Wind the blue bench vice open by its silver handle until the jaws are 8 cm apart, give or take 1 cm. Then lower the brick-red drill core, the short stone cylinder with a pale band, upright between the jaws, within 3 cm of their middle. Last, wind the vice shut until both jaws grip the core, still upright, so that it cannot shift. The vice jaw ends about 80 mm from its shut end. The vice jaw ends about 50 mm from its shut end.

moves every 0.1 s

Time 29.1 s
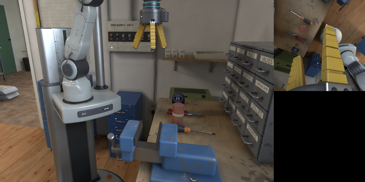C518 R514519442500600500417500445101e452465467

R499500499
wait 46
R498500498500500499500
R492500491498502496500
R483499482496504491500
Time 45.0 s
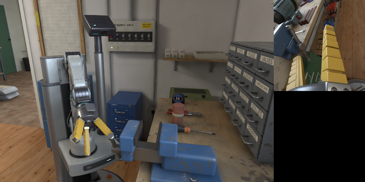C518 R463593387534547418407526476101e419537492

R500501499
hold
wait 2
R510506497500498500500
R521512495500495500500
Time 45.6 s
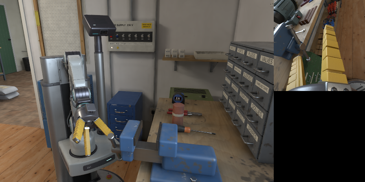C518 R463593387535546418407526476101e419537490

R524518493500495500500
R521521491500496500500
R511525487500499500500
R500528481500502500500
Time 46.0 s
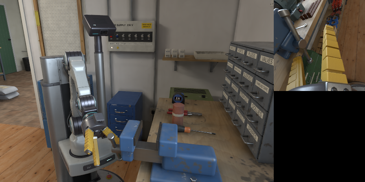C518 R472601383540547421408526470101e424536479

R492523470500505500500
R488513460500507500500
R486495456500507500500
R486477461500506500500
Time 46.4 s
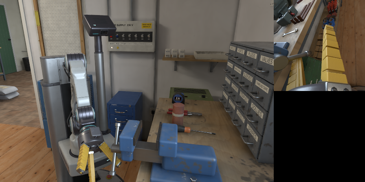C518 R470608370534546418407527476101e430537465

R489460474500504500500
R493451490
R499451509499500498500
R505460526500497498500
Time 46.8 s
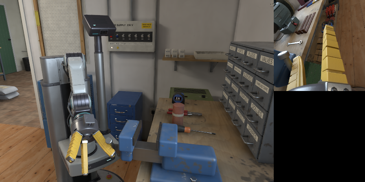C518 R467593363530547417405525480100e427536472

R509477539500495499500
R512494544500494499500
R511517540501494499500
R509536531501495499500
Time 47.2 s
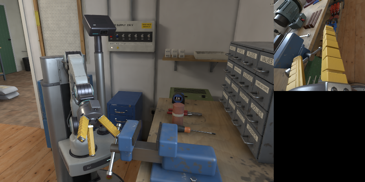C518 R470588380537546419408526472100e422536485

R504547513
R499550496501500500500
R494543478501503501500
R489529465501506502500
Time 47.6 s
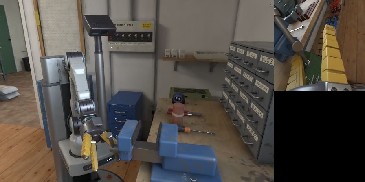C518 R470606379537545419408528473101e426536474

R486507457501507501500
R486487458501507501500
R488467468
R491455482500503500500
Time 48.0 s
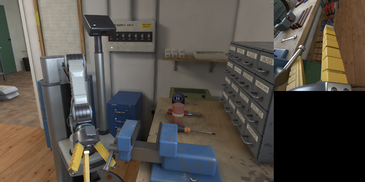C518 R466603364530547417405526480100e429537466

R497450501499501499500
R502455518500498499500
R507470534500496499500
R511487542500494499500
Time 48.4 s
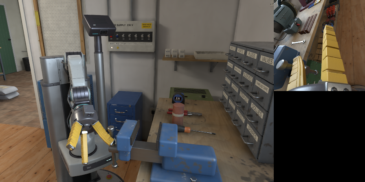C518 R466587368531546417406526479100e424536479

R512509543501494499500
R510528536501494499500
R506543521
R502550505501499500500
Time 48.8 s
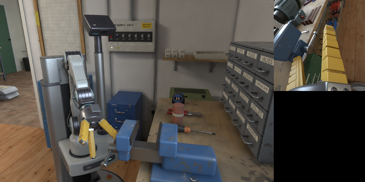C518 R469594383538545419408527472101e421536485

R497547485501502501500
R491537469501505501500
R487517459501507501500
R485497456501507501500
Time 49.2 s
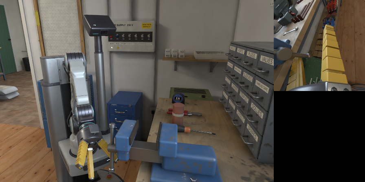C518 R467608373533546418406527478101e428536469

R487474463500505501500
R490460475500504500500
R496451494499502499500
R501451511500499499500
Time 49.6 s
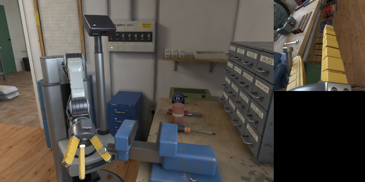C518 R464595363528547416405526482100e427536470

R506463529500497499500
R510479539500495499500
R512500543500494499500
R512519540500494499500
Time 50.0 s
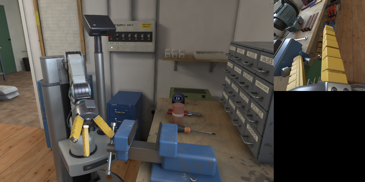C518 R466586377534546418406526476099e422536485

R508538528501495499500
R505546516
R504535507
hold
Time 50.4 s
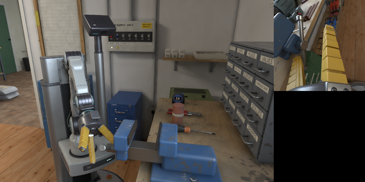C518 R468600384537546419408527473101e422536484

hold
hold
hold
hold
R500501499
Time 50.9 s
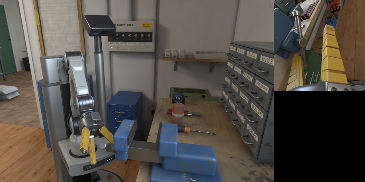C518 R469601385538546420408527472101e422536483

hold
hold
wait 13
R495516486500503500500
R491528471500505500500
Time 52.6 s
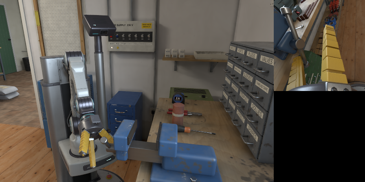C518 R468603383537546419408527473101e423536481

R487522459501507500500
R485504455500507501500
R486483459500506501500
R488466468500505500500
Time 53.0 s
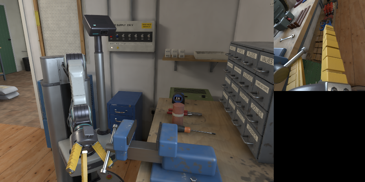C518 R464604366529547417405526482101e428536467

R492453486
R498449502499501499500
R504457522500498499500
R509471536500496499500
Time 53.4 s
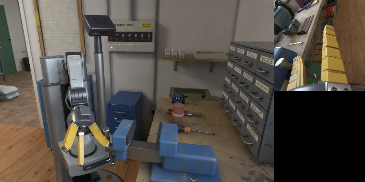C518 R463587369530547417405526481100e425536477

R512492543500494499500
R512509542500494499500
R510520533501495499500
R506523521501496500500
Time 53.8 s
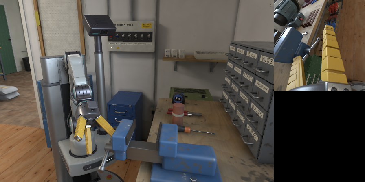C518 R466590384536546419407527474100e420536489

R504516510
R503507504
hold
hold
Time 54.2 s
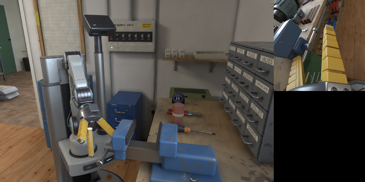C518 R467593386537546419408527473101e420536489

hold
R500501500500500500500
hold
R500501499
hold
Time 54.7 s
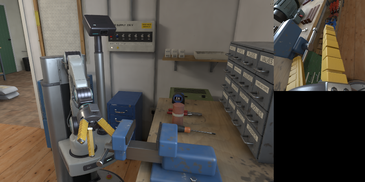C518 R467593386537546419408527473101e420536489

hold
hold
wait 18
R499498499
R499494499e500494500
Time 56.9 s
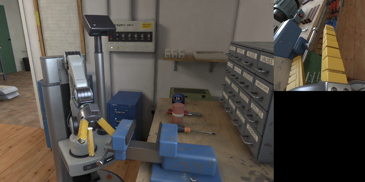C518 R467593386537546420408527473101e419536489

R500488499e500487499
R500484499e501482499
R500481499e500480500
R500477499e500479501
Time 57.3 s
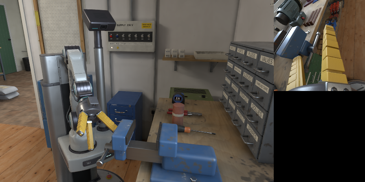C518 R467585386537546419408527473101e419530489

R500473499e499479502
R500474499e499479502
R500477499e500479500
R500480499e500479499
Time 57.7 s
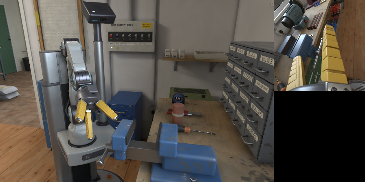C518 R467574386537546419408527473101e419521490

R500480499e500479500
R500481499e500479499
R500479499e500479500
R500478499e500479500
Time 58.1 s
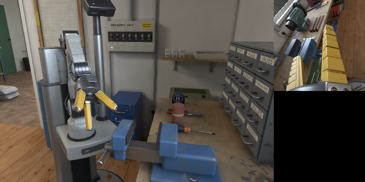C518 R467565386537546419408527473101e419512490

R500479499e500479500
R500481499e500479499
R500480499e500479499
R500480499e500479499
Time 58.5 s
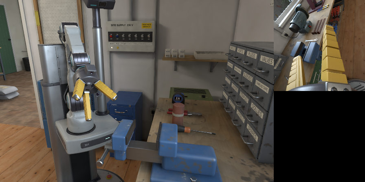C518 R467556386537546419408527473101e419503490

R500479499e500479500
R500479499e500479500
R500479499e500479500
R500480499e500479499
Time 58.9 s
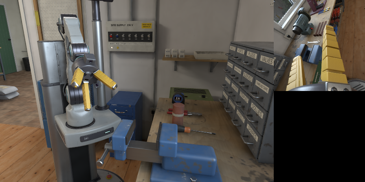C518 R467547386537546419408527473101e419494490

R500480499e500479499
R500479498e500479500
R500480498e500479500
R500481499e500479500
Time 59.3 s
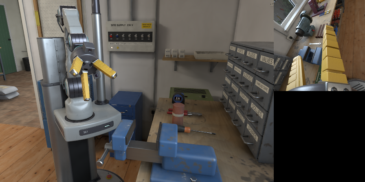C518 R467539386537546419408527473101e419485490

R500480499e500479500
R500479499e500479500
R500480499e500479500
R500482499e500479499
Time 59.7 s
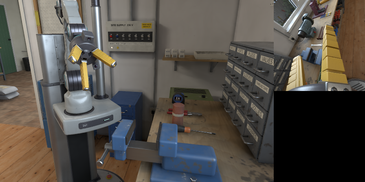C518 R467531386537546419408527473101e419476490

R500486499e501480497
R500491499e501486498
Re500494499
hold
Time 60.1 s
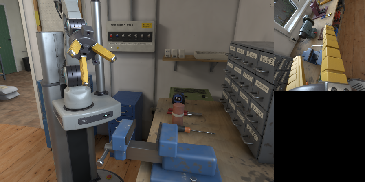C518 R467527386537546419408527473101e420470489

hold
hold
hold
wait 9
R511505507505496502500
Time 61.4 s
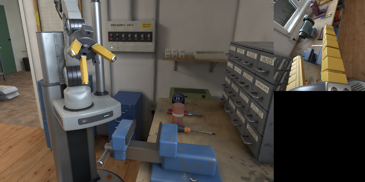C518 R467527386537546419408527473101e419470489

R523511516510492505500
R536516525514487508500
R545521532517484511500
R550523535518482513500
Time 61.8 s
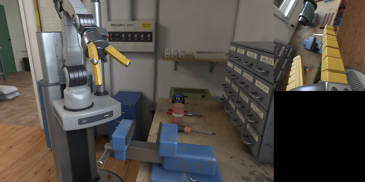C518 R481533396543564437410523462101e420469485

R552523537518482514500
R552523538518482515500
R552523538517483516500
R552522538515483517500
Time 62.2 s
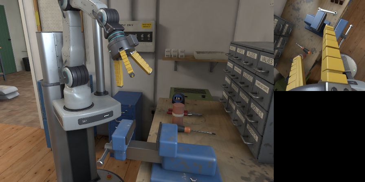C518 R501542411538586466418515445101e431469473

R551522539514484517500
R551523539513484518500
R551523539511485518500
R549525538509486517500
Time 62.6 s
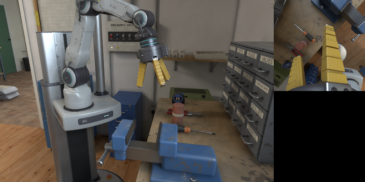C518 R522552426518598490429506430101e454476462

R547528537507487515500
R545532534505488511500
R541533531503490507500
R531528523501492504500
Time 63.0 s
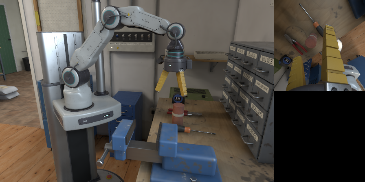C518 R541565441501600500442500419101e478490461

R521521515500495501500
R510511506500498499500
hold
hold
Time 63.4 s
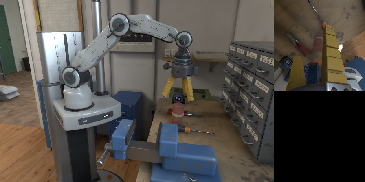C518 R547571445500600500446500416101e484496462

hold
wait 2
R499499500
R499498500
hold
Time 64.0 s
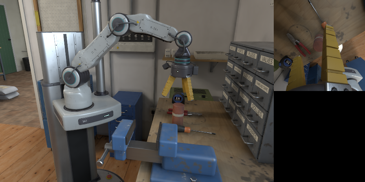C518 R547570445500600500446500416101e484495462

hold
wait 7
R499514499500500500482
R498527499500500500472
R498532499
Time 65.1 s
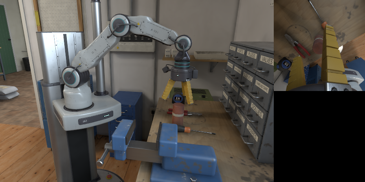C518 R546576445500600500446500416101e485496462

R499527499500500500468
R499520499
R499512499500500500460
R499505499500500499460
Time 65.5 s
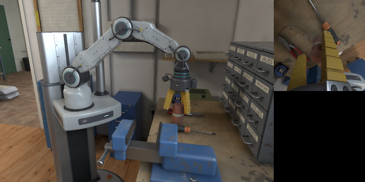C518 R546585445499600500446500416083e487499461

R499501500500500499460
R500499500500500500460
hold
hold
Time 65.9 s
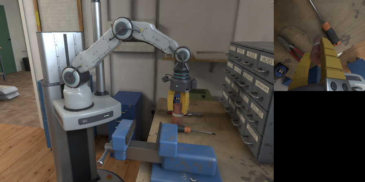C518 R547585445500600500446500416050e487499461

hold
R499501499
R499499499
R499492499
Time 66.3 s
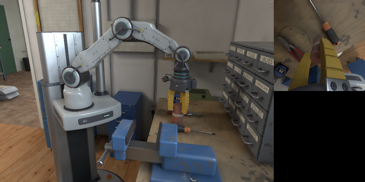C518 R547585445500600500446500416048e487499461

R498482497
R495466491500502499500
R491454484500504499500
R486453476500507500500
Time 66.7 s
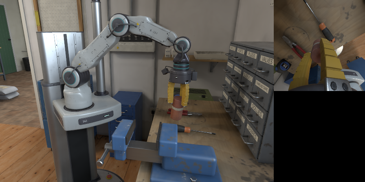C518 R545576443500600500444500417047e483495460

R482458470500509500500
R480463466500510500500
R480465464500510500500
R479468463500510500500
